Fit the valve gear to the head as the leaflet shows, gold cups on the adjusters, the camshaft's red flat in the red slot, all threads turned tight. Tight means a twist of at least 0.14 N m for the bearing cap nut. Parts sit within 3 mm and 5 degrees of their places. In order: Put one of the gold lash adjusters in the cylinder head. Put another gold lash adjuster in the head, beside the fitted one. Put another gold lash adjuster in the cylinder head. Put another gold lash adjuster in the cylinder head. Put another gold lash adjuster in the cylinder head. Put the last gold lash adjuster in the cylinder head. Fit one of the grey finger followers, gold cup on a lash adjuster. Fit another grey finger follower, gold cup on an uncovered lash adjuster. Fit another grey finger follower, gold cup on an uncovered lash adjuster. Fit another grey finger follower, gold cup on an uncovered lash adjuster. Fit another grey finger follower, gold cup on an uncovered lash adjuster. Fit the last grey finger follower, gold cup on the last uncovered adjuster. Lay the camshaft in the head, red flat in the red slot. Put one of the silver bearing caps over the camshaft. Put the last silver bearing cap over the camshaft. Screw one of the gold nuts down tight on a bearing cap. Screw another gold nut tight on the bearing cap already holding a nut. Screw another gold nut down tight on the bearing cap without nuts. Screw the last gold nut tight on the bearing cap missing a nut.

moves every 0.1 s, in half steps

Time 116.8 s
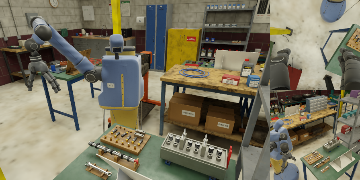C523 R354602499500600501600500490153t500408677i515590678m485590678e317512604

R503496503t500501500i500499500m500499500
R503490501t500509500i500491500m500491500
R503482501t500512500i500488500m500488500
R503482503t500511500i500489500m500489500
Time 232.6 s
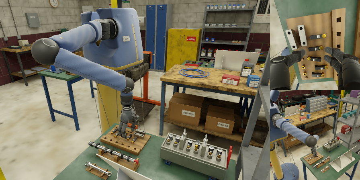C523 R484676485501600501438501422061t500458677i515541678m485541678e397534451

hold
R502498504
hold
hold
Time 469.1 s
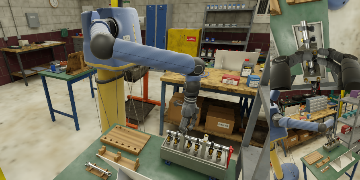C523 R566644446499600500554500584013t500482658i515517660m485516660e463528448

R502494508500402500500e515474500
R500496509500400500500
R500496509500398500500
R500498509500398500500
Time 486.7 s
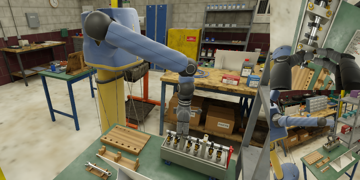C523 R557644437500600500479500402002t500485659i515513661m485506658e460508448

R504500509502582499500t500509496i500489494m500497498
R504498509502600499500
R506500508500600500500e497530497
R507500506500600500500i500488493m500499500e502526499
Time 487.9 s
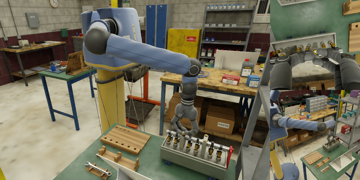C523 R560644438500600500430500571000t500486659i515514661m485503657e458523447

R501500497500598500500
R501500497500600500500e507520501
R499500498500600500500
R499500498500598500500
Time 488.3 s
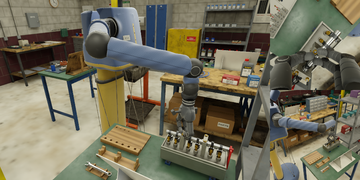C523 R561644436500600500497500600000t500486659i515514661m485503657e458527447

R497500497500598500500
R495500498500600500500
R494500501500600500500e498524501
R494500501500598500500
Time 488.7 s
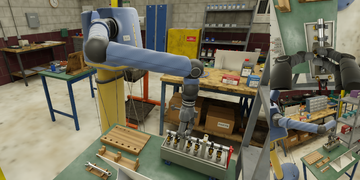C523 R560644435499600500565500576000t500486659i515514661m485503657e457532447

R493500503500598500500
R493500503500598500500e498520501
R494500505502598499500e494518501
R492500506500598500500e494518501
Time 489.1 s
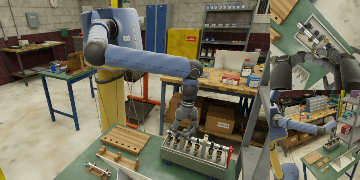C523 R559644434500600501599500512000t500486659i515514661m485503657e455536447

R493500508500598500500
R493500510500596500500
R493500510500594500500
R496500511500594500500
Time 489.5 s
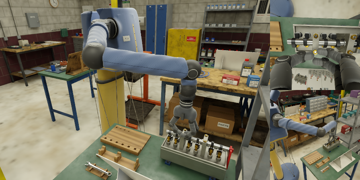C523 R557644435500600501582500443000t500486659i515514661m485503657e453540448

R496500511500594500500t500506497i500490495e496516502
R498500510500594500500t500502499i500496498e496510502
R499500512501594502500t500499500i500501500m500501500e501508502
R500500509503574501500t500498500i500502500m500502500e501510502
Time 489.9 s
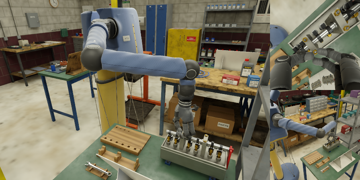C523 R557644436500600501526501403000t500486659i515514661m485503657e451541448

R501500506500536500500t500496500i500504500m500504500e503506501
Rt500495500i500505500m500505500
Rm500509502
Rt500498499i500500499m500509502
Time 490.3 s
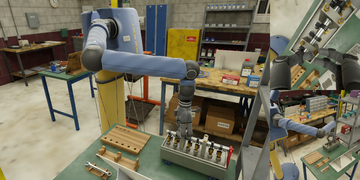C523 R557644436500600501510501401010t500482659i515519661m485509657e451542448

Rt500500499m500507502
Ri500498499m500505502
R498496505
hold
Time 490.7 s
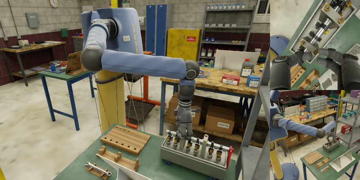C523 R557644436501600501510501401013t500482658i515518660m485516660e451542448

hold
hold
R500496500500464500500e512468497
R501496497500426500500
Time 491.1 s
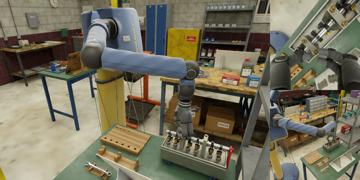C523 R557644436500600501529501404013t500482658i515517660m485517660e452539447

R504494498500410500500
R504498498500406500500e513486500
R505494497499404498500
R504494498499404498500
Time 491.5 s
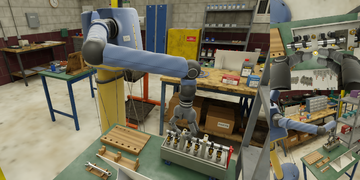C523 R558644435500600501584501446013t500482658i515517660m485517660e453534447

R504496500500404500500e518484501
R505496502500404500500
R508496503500404500500
R505496502498404501500
